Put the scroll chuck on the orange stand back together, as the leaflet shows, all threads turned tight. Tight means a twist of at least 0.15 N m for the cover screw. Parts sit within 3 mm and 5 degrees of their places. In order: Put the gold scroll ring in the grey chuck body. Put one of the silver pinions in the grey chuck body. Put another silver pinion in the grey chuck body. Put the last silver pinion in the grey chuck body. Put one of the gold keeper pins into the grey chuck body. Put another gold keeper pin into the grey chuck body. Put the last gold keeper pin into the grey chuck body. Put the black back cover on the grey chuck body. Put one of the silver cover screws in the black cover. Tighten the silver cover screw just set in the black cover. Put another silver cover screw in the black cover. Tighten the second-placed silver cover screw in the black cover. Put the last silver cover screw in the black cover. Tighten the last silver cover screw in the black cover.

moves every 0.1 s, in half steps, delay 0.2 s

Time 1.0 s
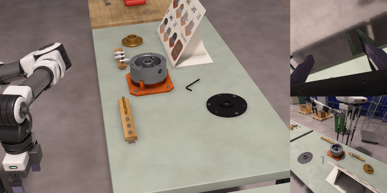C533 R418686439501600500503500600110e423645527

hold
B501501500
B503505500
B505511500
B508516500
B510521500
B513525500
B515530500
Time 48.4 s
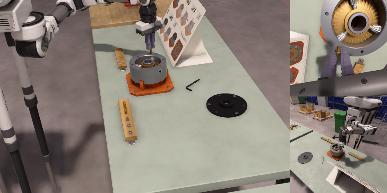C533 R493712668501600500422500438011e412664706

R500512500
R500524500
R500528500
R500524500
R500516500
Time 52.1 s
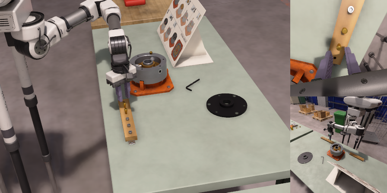C533 R465729597500600501422500438027e444663685

R500512500
R500524500
R500530500
R500528500
R500516500
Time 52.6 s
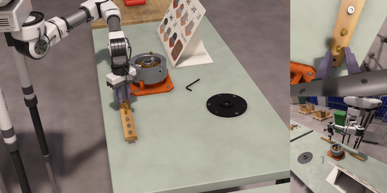C533 R465733597500600500422500438027e445665685

hold
hold
R500500500500500500473
hold
hold
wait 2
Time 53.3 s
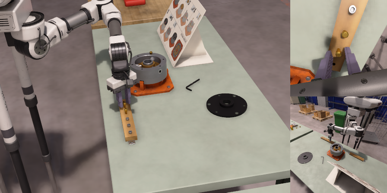C533 R465736597500600500422500438026e445666685

hold
hold
hold
R500474500e498492499
R503446502e494478501
R519426514e486472510
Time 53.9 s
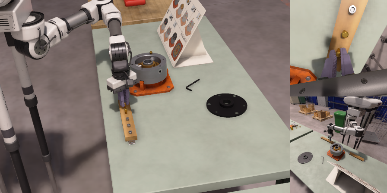C533 R465732597500600500422500438011e445666685

R537422528
R558436543
R573454553
R579466561
R578472568
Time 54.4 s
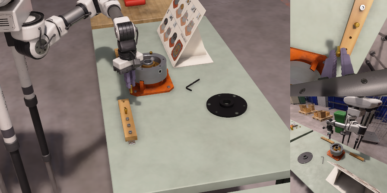C533 R477716606500600500422500438011e440659688

R572474573
R566476579
R560476585
R552478587500500500500
R543490574
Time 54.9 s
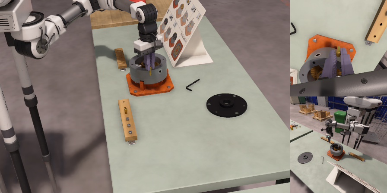C533 R497708629500600500422500438011e434658693

R534504559
R519508533
hold
R500500500
hold
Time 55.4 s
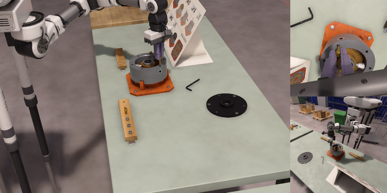C533 R502709640500600500422500438011e432659695

hold
R500506500
R500512500
R501516498
R501514498
R500508500
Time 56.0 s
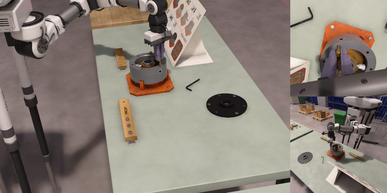C533 R502711640500600500422500438011e432660695

hold
hold
hold
R500512500
R500524500
R500528500
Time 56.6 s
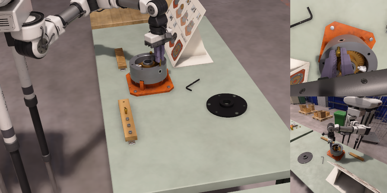C533 R502712640500600500422500438011e432661695

R500524500
R500516500
hold
hold
R500504500499500502513
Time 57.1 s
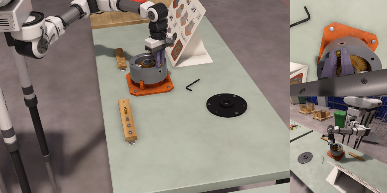C533 R502717640500600500421500438011e432663696

hold
hold
hold
hold
hold
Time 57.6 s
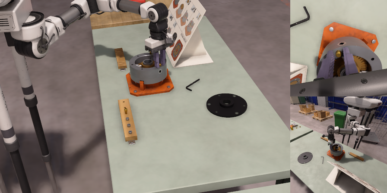C533 R502717640500600500422499438024e432664696

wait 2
R500470500
R496446495500500500503
R476456466
R457488437
R447516422
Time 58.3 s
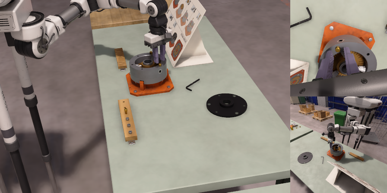C533 R500710637500600500422499438025e432660695

R443530417500500500500e519514488
R440536415
R442538416500500500500
R442538416
R440536418
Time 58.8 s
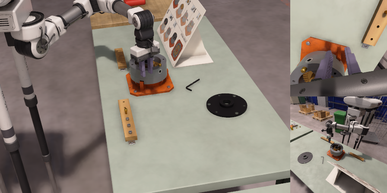C533 R484718612500600500422500438027e438661691

R442536416500500500500
R443536417
R446534421
R453530433
R471518460
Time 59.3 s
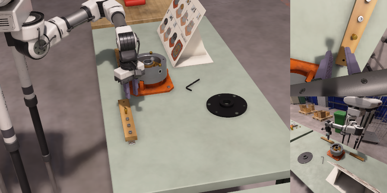C533 R471727592500600501422501438027e449663679

hold
R500500500
hold
R500502500
R500512500
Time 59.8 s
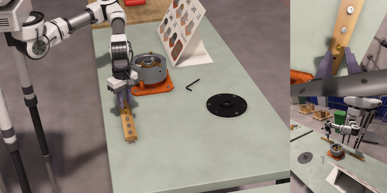C533 R467729587500600500422500438027e452664676

R500524500
R500528500
R500526500
R500516500
R500506500
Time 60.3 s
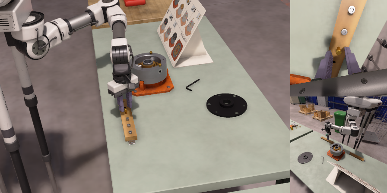C533 R467735587500600500422500438027e453667676

hold
R500500500500500500474
hold
hold
hold
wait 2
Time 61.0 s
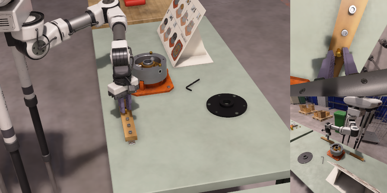C533 R467736587500600500422500438011e453667676

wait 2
R500472500e498496503
R501444506e492480509
R504426528
R505422553
R509436576
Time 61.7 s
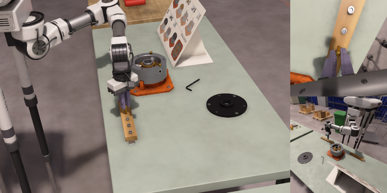C533 R467728588500600500421500438011e450663678

R512454595
R514468603
R514472606
R514474606
R514476606
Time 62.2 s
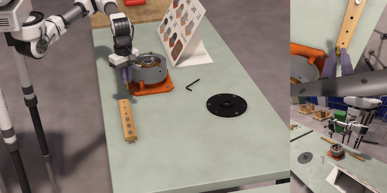C533 R469714611500600500422500438011e431659695

R514478606e426510543
R514480603e429512538
R512490590e443512528
R508502571
R505506541
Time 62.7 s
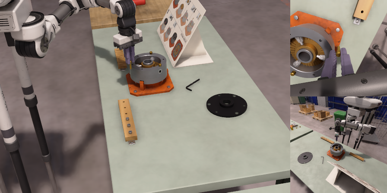C533 R473708639500600500422500438011e412662706

hold
hold
hold
hold
hold
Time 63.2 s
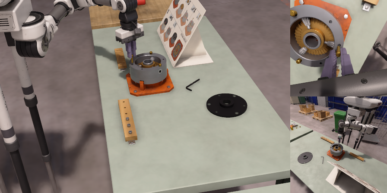C533 R473708646500600500422500438011e408663707

R499506497
R499512497
R499516497
R500516500498500499500
R500510500
R500504500
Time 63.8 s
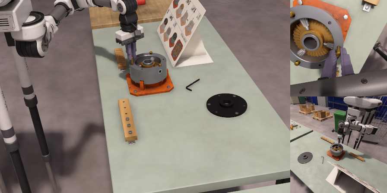C533 R473711646500600500422500438011e408664708

hold
hold
R500512500
R500522500
R500526500
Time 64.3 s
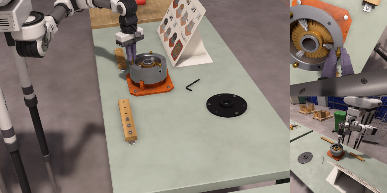C533 R473713646500600500421500438011e408665708

R500524500
R500516500
hold
hold
R500504500500500500513
hold
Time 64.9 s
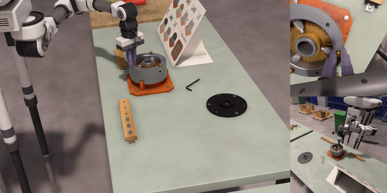C533 R473717646500600499422500438011e408667708

hold
hold
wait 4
R500480500
R504460498
R521452485
